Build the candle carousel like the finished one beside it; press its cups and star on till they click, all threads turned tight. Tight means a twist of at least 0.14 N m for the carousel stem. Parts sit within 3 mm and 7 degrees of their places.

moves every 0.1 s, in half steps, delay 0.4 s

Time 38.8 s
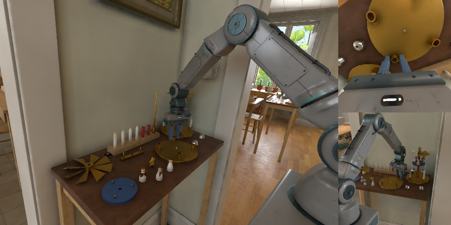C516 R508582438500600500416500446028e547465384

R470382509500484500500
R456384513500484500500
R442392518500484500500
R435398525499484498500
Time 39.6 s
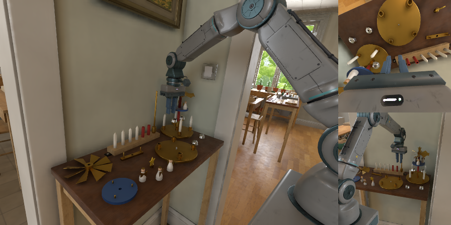C516 R499548440499600501425500434020e552457377

R465468538500486500500
R480506524500488500500
R494520509
hold
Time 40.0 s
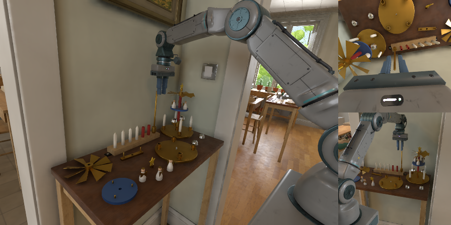C516 R487528448500600500433500426020e546465383

hold
R499500503
hold
hold
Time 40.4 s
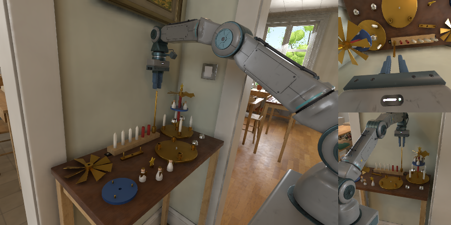C516 R482525453500600500439500420020e541475388

hold
R502520499
R502540499
R502554499
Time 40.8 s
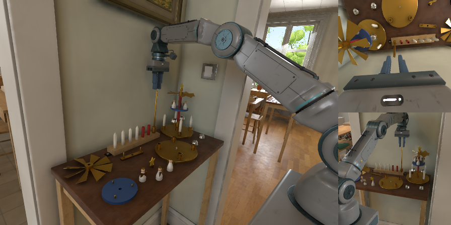C516 R481526453500600500439500420020e541476389

R502552499
R500548500
R500538500
R500524500
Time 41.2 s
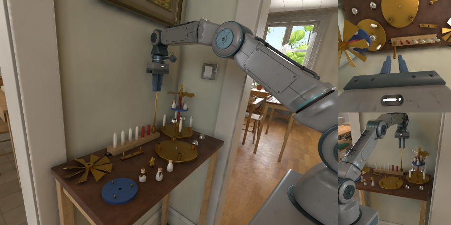C516 R482530453500600500439500420020e541475388

hold
hold
R500500500500500500480
hold
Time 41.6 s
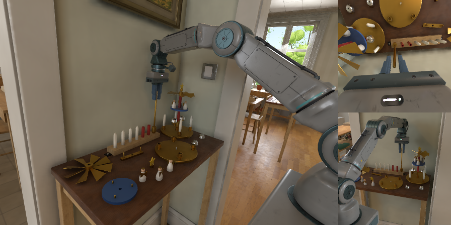C516 R482540453500600500439500420020e541475388

hold
hold
hold
hold
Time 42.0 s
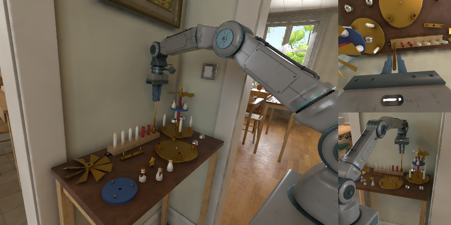C516 R482541453500600500439500420007e541475388

R500472500500492500500
R502442499500480500500
R504422495501458502500
R509420489501436502500
R520428476500424500500
R531438464500422500500
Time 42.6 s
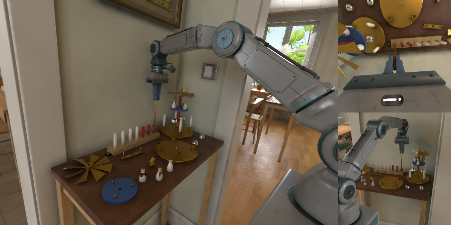C516 R482538453500600500442500418007e541475388

R541448450500424500500
R545454442500424500500
R549458437500422500500
R550460439499422498500
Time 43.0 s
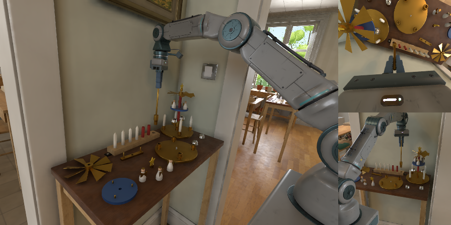C516 R484523450500600500483500401007e545470387

R550460439499422498500
R550460439499422498500
R550460439500422500500
R547464441500424500500
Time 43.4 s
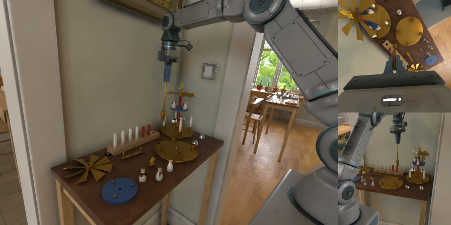C516 R494514438499600501537501407007e556455378

R539484451500424500500
R532508461500422500500
R520538476499422498500
R510560486499422498500
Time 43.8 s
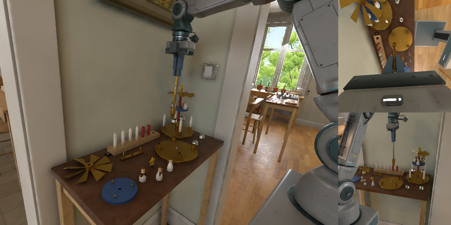C516 R504506426500600500580501440007e568444368

R502578496499422498500
R500584500500424500500
R500584500498426501500
R500578500498432501500
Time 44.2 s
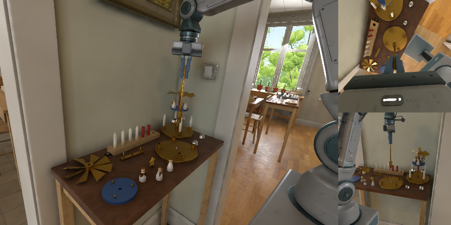C516 R510509419500600500600500491007e575439361

R500558500500446500500
R500538500500464500500
R500516500500482500500
hold
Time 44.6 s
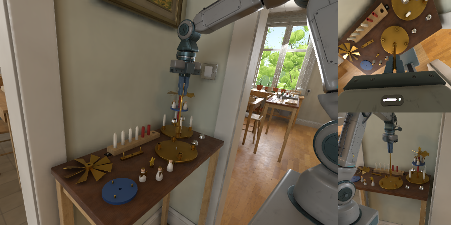C516 R510524418500600500593500537007e576441365

hold
hold
hold
hold
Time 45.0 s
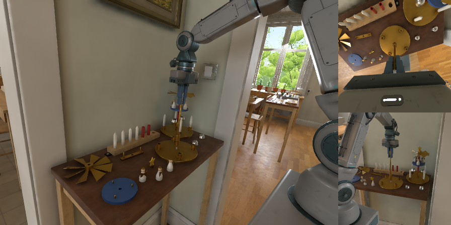C516 R510534419500600500579500562007e575443369

hold
R502506499
R502514499
R502516499
R500514500
R500514500
R500514500
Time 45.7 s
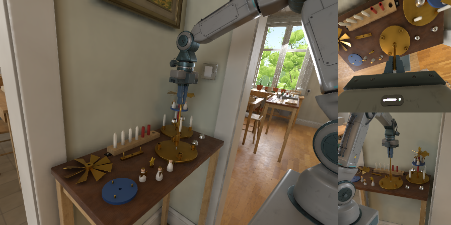C516 R510534418500600500579500561007e575443369

hold
R500502500
hold
hold
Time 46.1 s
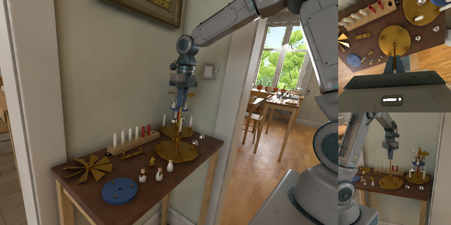C516 R510537418500600500579500561007e575443370

R500500500500532500500
R500502500500566500500
R500502500500596500500
R500502500500612500500
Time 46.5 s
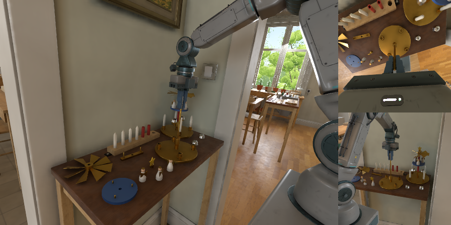C516 R510538418500600500579500561007e575443370

R502502499500622500500
R502502499500624500500
R500502500500624500500
R500502500500624500500
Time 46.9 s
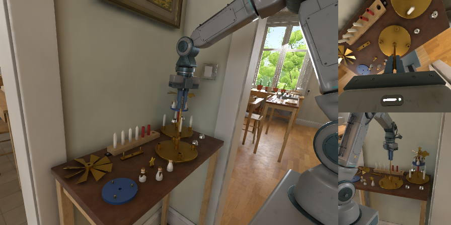C516 R510538418500600500596500527007e573443369

R502502499500624500500
R502502499500624500500
R500502500500624500500
R500502500500624500500
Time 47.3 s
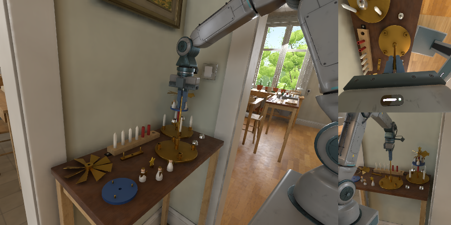C516 R510538418500600500583500444007e570442365

R500502500500624500500
R500502500500624500500
R499502498500624500500
R499502498500624500500
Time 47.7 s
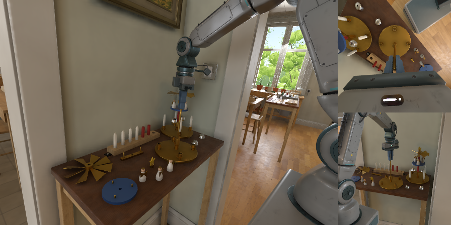C516 R510538418500600500511500401007e567442362

R500502500500624500500
R500502500500624500500
R500502500500624500500
R500502500500624500500
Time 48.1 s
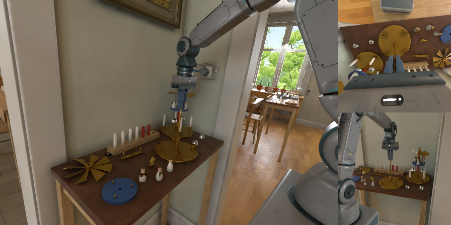C516 R510538418500600500431500428007e564442359

R500502500500624500500
R500502500500624500500
R500502500500624500500
R500502500500624500500
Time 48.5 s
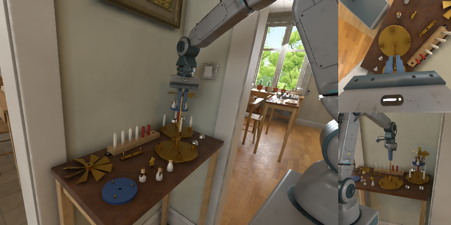C516 R510538418500600500400500496007e561442357

R500502500500624500500
R500502500500624500500
R500502500500624500500
R500502500500620500500e471508479
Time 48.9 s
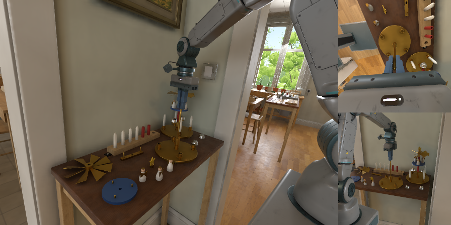C516 R510538418499600500441500581007e558443354

R500502500500606500500
R500502500500586500500
R500502500500552500500
hold
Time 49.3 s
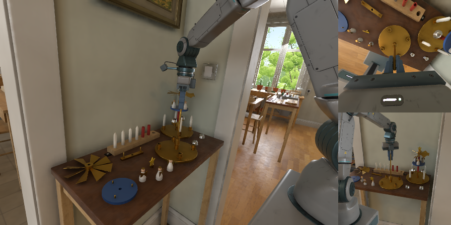C516 R510538418499600500524500597007e554443351

hold
R500502500500500500500
hold
R500502500500500500510
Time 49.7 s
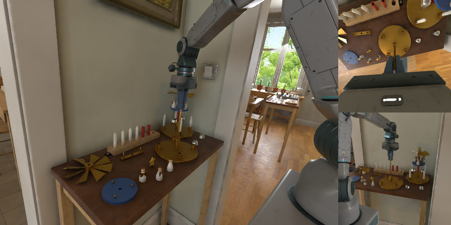C516 R510539419499600500575500567007e549445348

hold
hold
hold
R501500502500494500500
R500500500500470500500
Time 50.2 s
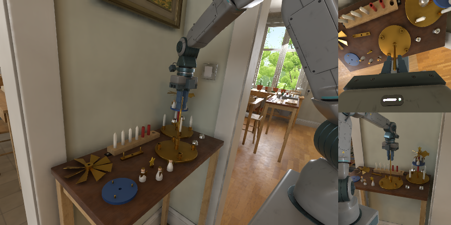C516 R510539418500600500576500565017e549445348

R502500499500440500500
R502500499500410500500
R500500500500394500500
R498498501500386500500
R500498500500384500500
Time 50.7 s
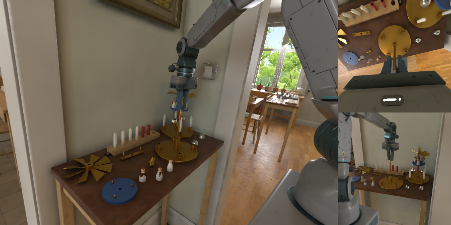C516 R510539419500600500571500571017e549445348

R502500499500382500500
R500500500500382500500
R500500500500384500500
R500500500500384500500
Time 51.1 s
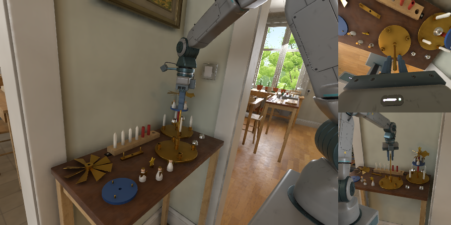C516 R510539418500600500509500600017e553443351

R500500500500384500500
R500500500500384500500
R500500500500384500500
R500500500500384500500
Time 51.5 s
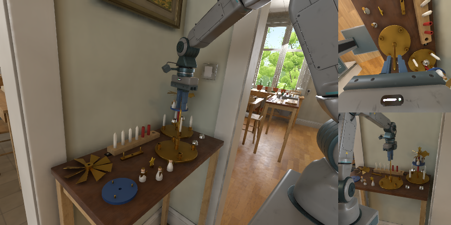C516 R510539418500600500433500574017e557442354

R500500500500384500500
R501500502500382500500
R500500500500382500500
R500500500500384500500
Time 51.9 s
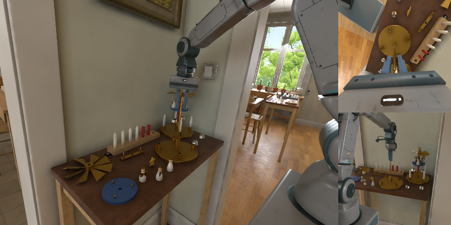C516 R510539418499600500401499512017e561442357

R500500500500384500500
R501500502502384499500
R500500500500384500500
R500500500500384500500
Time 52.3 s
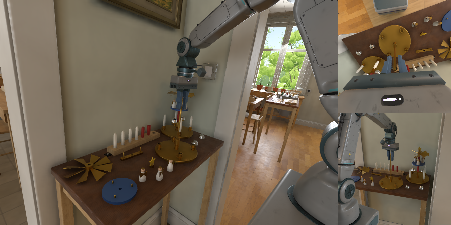C516 R510539418499600500431500427017e564442360

R500500500500384500500
R500500500500382500500
R500500500500382500500
R500500500500384500500
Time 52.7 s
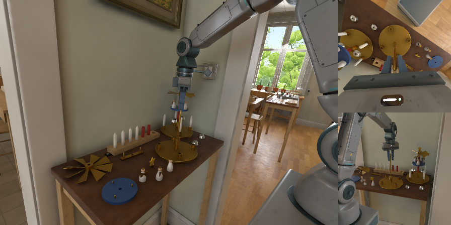C516 R510539418499600500506500400017e567442362

R500500500500384500500
R500500500500384500500
R500500500500384500500
R502500499500386500500
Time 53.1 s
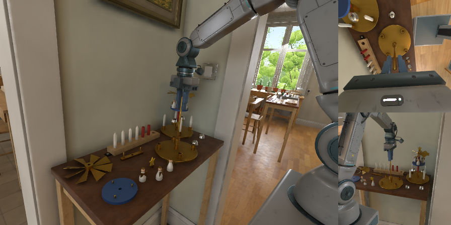C516 R510539418499600500577500437017e570442365

R502500499500400500500
R500500500500418500483
R500500500500452500500
hold
